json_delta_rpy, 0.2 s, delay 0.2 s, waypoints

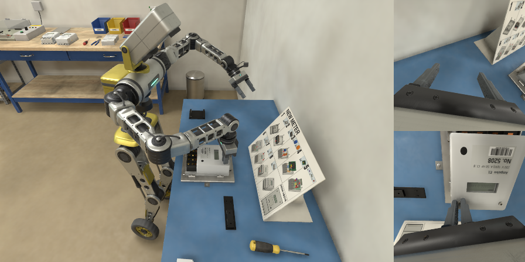R 501 -170 979, 0 0 -100, -49 87 0, 8. L 533 304 1062, 69 -32 -65, -42 -91 0, 90. Base. Camera 589 -891 1737, -22 74 -64, 96 29 0

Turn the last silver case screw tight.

{"right": {"position": {"x": 0.2, "y": 0.1, "z": 0.1}, "rotation": {"roll": 0.0, "pitch": 0.0, "yaw": -37.4}, "grip": 0.00}, "left": {"position": {"x": -0.1, "y": -0.1, "z": 0.2}, "rotation": {"roll": 0.1, "pitch": 0.0, "yaw": 0.1}}, "base": {"forward": 0.1, "left": 0.0, "turn_left": 0.0}}
